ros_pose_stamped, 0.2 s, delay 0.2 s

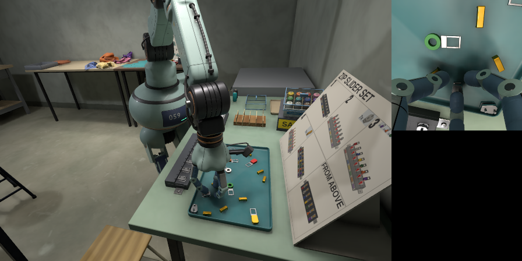R 547 -161 29, 0 0 -100, 43 -90 0, 22, tips 0 -19 147, 17 9 147, -16 10 146. Base. Camera 878 -403 433, -75 46 -48, 56 82 -8
pose: {position: {x: 0.5468, y: -0.1609, z: 0.0292}, orientation: {x: -0.975, y: -0.222, z: 0.001, w: 0.001}}
gripper: {position: 0.0218}
thumb: {thumb_x: 0.0000, thumb_y: -0.0187, thumb_z: 0.1470}
index: {index_x: 0.0165, index_y: 0.0095, index_z: 0.1469}
middle: {middle_x: -0.0164, middle_y: 0.0096, middle_z: 0.1464}
base: {forward: 0.0000, left: 0.0000, turn_left: 0.000}

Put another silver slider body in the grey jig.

pose: {position: {x: 0.5612, y: -0.1557, z: 0.0292}, orientation: {x: -0.975, y: -0.223, z: 0.001, w: 0.002}}
gripper: {position: 0.0222}
thumb: {thumb_x: 0.0000, thumb_y: -0.0185, thumb_z: 0.1470}
index: {index_x: 0.0167, index_y: 0.0096, index_z: 0.1470}
middle: {middle_x: -0.0167, middle_y: 0.0100, middle_z: 0.1464}
base: {forward: -0.0001, left: 0.0001, turn_left: 0.000}
